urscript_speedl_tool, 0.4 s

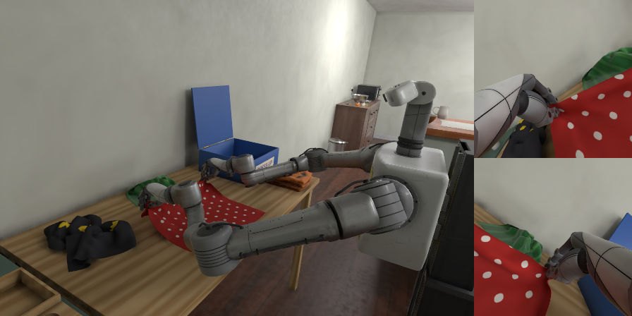R -112 562 1400, -46 85 27, -74 -53 41, 0, tips 17 44 135, 26 56 136, 8 58 135, -12 51 131. L -296 561 1080, -46 85 26, 74 53 -42, 0, tips 19 -50 132, 26 -61 136, 7 -59 136, -11 -53 132. Base. Camera 1426, 2 31 95, 100 -7 0

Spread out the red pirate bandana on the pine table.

speedl(in_tool([0.001, 0.004, 0.002, -0.01, 0.00, 0.01]), a=5) # right
rq_move(255) # right
set_thumb([0.000, 0.000, 0.000]) # right
set_index([0.000, 0.000, 0.000]) # right
set_middle([0.000, 0.000, 0.000]) # right
set_ring([0.000, 0.000, 0.000]) # right
speedl(in_tool([0.000, -0.002, 0.002, 0.00, 0.00, 0.00]), a=5) # left
rq_move(255) # left
set_thumb([0.000, 0.000, 0.000]) # left
set_index([0.000, 0.000, 0.000]) # left
set_middle([0.000, 0.000, 0.000]) # left
set_ring([0.000, 0.000, 0.000]) # left
set_base([0.000, 0.000, 0.000])
